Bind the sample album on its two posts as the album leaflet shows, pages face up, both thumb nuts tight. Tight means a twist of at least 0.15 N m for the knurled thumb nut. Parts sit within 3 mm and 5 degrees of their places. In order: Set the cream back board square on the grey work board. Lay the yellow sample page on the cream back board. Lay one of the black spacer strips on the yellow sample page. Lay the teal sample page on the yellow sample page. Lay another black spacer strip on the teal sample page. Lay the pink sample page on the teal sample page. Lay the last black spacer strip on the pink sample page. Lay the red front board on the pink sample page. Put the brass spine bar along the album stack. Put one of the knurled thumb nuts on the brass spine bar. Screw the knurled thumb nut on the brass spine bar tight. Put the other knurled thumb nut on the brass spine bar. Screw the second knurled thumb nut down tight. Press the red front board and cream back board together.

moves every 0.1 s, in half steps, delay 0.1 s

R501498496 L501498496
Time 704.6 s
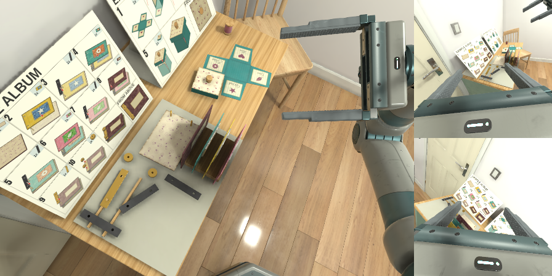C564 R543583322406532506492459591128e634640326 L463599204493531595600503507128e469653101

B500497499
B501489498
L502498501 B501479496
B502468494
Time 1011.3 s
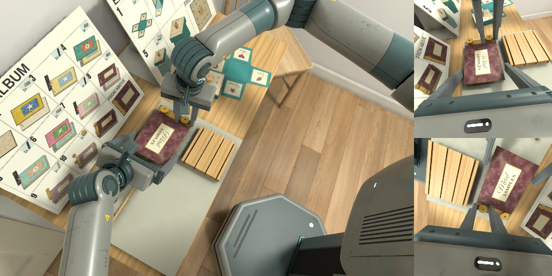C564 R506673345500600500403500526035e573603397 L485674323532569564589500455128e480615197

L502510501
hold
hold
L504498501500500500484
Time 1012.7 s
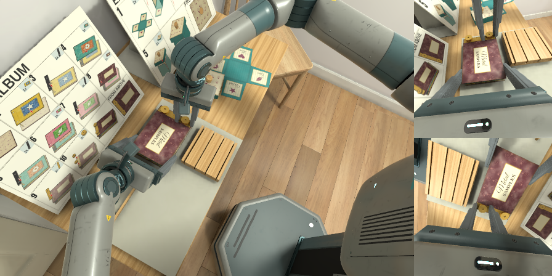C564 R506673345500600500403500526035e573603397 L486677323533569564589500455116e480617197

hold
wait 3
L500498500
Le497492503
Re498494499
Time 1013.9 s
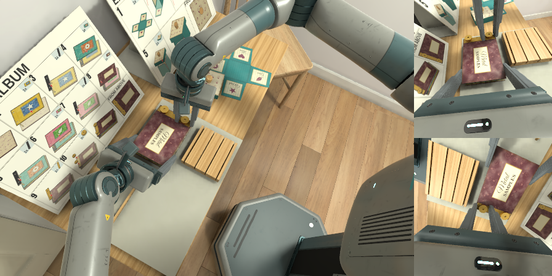C564 R506672345500600500403500526035e573602398 L485677323533569564589499455116e480616198

hold
hold
hold
R502498499500512500500
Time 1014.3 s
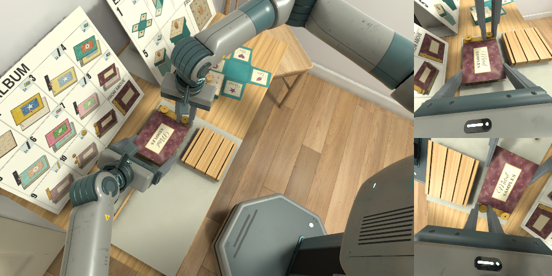C564 R506673345500600500404500526024e573602397 L485677323533569564589499455116e480616198

R502498499500530500500
R502498499500558500500
R502498501500586500500
R502498501500606500500
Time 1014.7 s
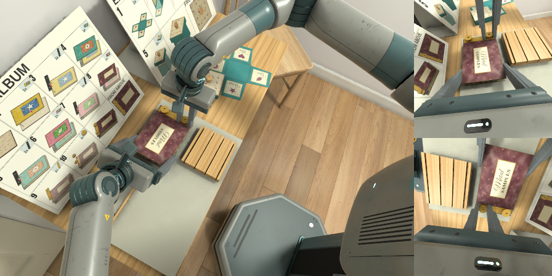C564 R506673345500600500412500547024e573602397 L485677323533569564589499454116e480616198

R502498501500616500500
R502498501500618500500
R502498501500616500500
R502498501500618500500 L502498501499498502500
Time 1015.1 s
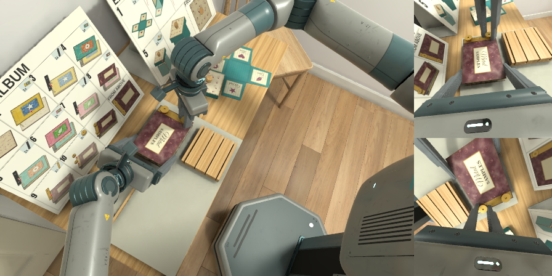C564 R506673345500600500463501593024e573604397 L485677323534569564589499454116e480616198

R502498501500618500500
R502498501500618500500
R504498501500618500500
R504498501502618501500
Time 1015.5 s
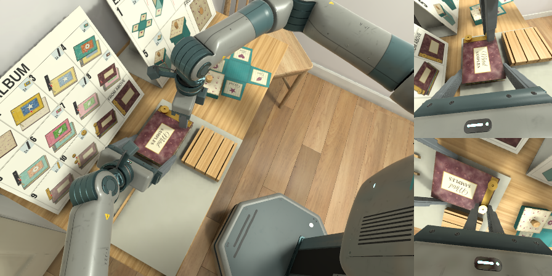C564 R506672345500600499534501594024e573606397 L485677323533570564589499454116e479616198

R502498501502616501500
R502500501500608500500
R502500501500588500500
R502500499500560500500
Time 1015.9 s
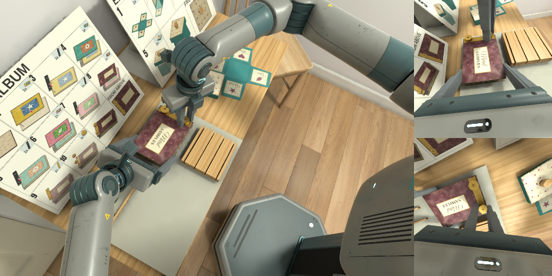C564 R506672345500600500586500552024e573608397 L485677323533570564589499454116e479616198

hold
hold
hold
hold
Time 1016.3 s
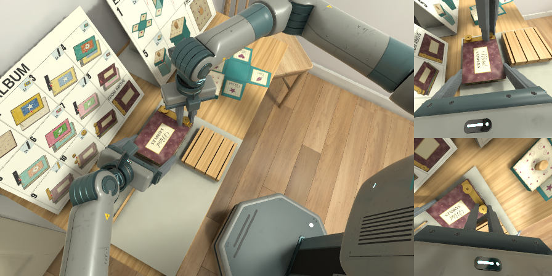C564 R506673345500600500594500534024e573608397 L486677323534570563589499454116e479616198

R502498499498530499500e500498500
R502498499498554499500
R502498501500550500500
R502498501500528500500
